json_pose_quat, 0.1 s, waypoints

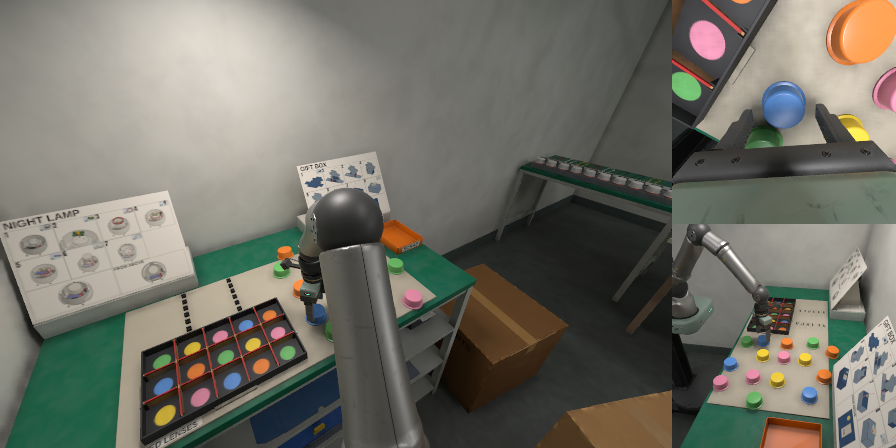R 544 -148 58, 0 0 -100, 70 -71 0, 80. Base. Camera 10 103 708, 73 -45 -52, -52 -85 0
{"arm": {"position": [0.544, -0.148, 0.058], "rotation": [0.001, 0.925, 0.379, 0.000], "gripper": 0.080}, "base": [0.000, 0.000, 0.000]}

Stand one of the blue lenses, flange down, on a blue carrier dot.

{"arm": {"position": [0.544, -0.148, 0.045], "rotation": [0.001, 0.926, 0.377, 0.001]}}
